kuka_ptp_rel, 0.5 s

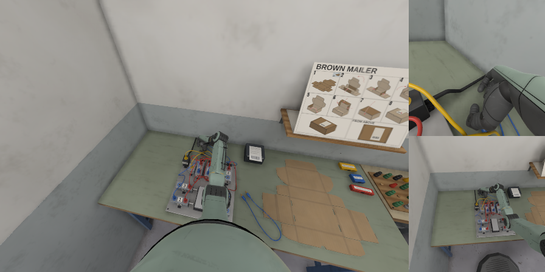R joints 2 33 61 33 -68 -23, 753 120 24, -13 32 -94, 92 39 0, 21, tips 22 28 129, 22 84 131, 8 53 89, -14 48 80. Torso joints 713. Base. Head 7 46. Camera 111 10 835, 69 8 -72, 11 -99 0

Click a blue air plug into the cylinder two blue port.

PTP_REL {A1 4.22, A2 -3.34, A3 4.37, A4 1.40, A5 -3.24, A6 -3.10}
GRIP(21.6)
